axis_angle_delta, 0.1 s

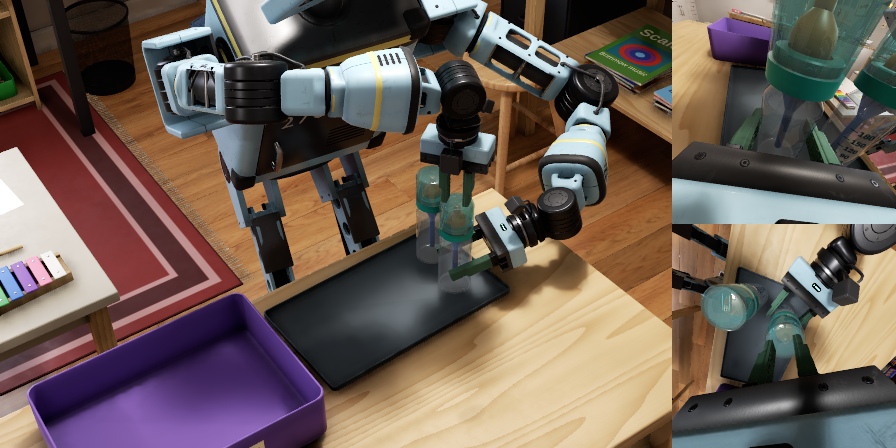R 477 66 203, 0 0 -100, 73 68 0, 26. L 476 56 61, -17 -95 -26, -99 17 0, 57. Base. Camera 1628 -623 1277, -71 29 -64, 42 91 -6

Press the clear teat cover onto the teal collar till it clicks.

right position: 0.1 0.1 -1.7; rotation: 0.97 0.25 0.00 0.5; gripper: 2.6
left position: 0.0 0.0 0.1; rotation: -0.98 0.16 -0.08 0.4; gripper: 4.4
base: 0.0 0.0 0.0
